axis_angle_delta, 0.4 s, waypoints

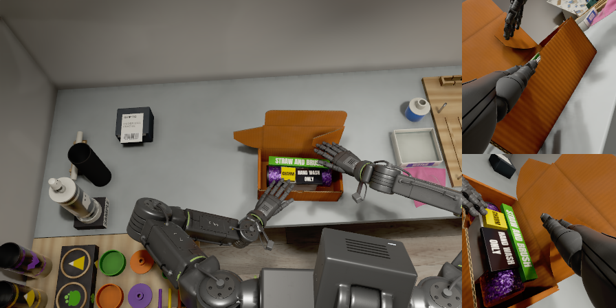R 498 -101 922, 16 16 -97, 70 67 23, 25, tips 47 87 62, 23 121 81, 5 129 85, -15 121 83, -33 101 74. L 407 72 828, 35 -24 -91, -74 52 -42, 25, tips 47 -87 63, 23 -121 80, 4 -129 86, -15 -122 82, -33 -102 73. Base. Camera -1 148 2113, 42 6 -91, 4 -100 -5

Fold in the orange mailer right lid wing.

right position: 0.1 0.9 -0.4; rotation: 0.61 -0.64 -0.46 2.4; gripper: 2.5; thumb: -0.1 0.0 0.0; index: 0.0 0.0 0.0; middle: -0.1 0.0 0.0; ring: 0.0 0.0 -0.1; little: 0.0 0.2 -0.2
left position: 0.0 0.1 -0.5; rotation: 0.63 0.78 -0.01 1.2; gripper: 1.0; thumb: 0.0 0.0 0.0; index: 0.0 1.0 1.0; middle: 0.0 0.0 0.0; ring: 0.0 -0.1 -0.1; little: -0.1 -0.1 -0.3
base: 0.0 0.0 0.0
